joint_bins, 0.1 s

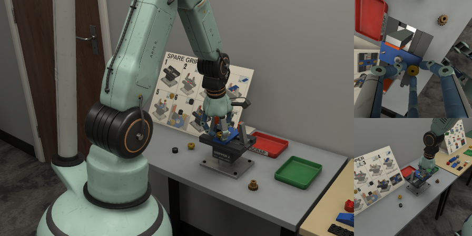R joints -17 16 128 -6 19 -167, 381 125 925, 17 5 -98, -97 -17 -17, 33, tips 0 -24 146, 21 12 147, -21 12 146. Torso joints 280. Base. Camera -366 -781 1562, 48 75 -44, 83 -55 -3

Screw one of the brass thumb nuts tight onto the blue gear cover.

128 128 128 128 129 134 42 128 128 128 128 128 128 128 128 128 128 128 128 128
